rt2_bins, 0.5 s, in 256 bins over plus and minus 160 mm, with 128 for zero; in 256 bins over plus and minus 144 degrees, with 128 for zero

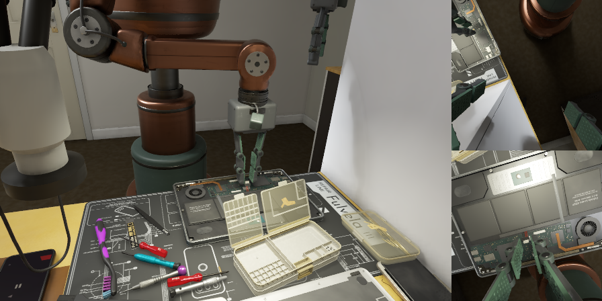R 410 -305 55, 0 0 -100, -79 -62 0, 19. L 507 -57 294, 0 0 -100, 0 100 0, 138. Camera 570 -888 422, -31 84 -45, 93 36 3

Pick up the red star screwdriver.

0 81 58 146 129 129 146 219 128 128 128 128 128 128 0
